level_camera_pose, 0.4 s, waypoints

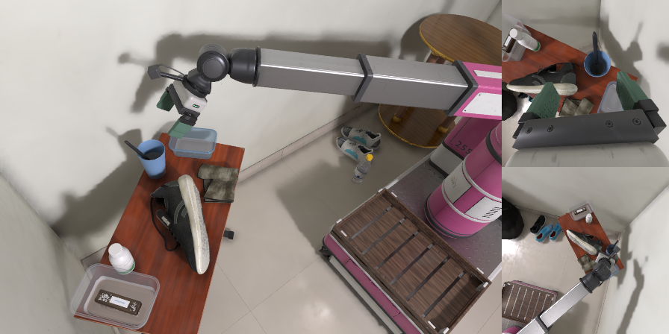R -159 610 604, -58 77 -27, -42 0 91, 94. Camera 1472, 6 80 60, 100 -7 0
R460652401442577473458500591094

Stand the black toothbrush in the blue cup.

R461652401
